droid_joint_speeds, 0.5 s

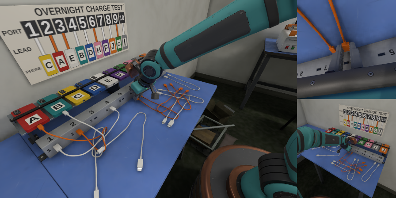R joints 27 0 124 -14 29 25, 612 -306 21, 36 -31 -88, 66 75 0, 15. Camera 526 227 403, 4 -80 -59, -100 -4 -2

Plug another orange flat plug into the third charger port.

[-0.30, 0.00, -0.15, -0.09, 0.19, 0.21, 1.00]
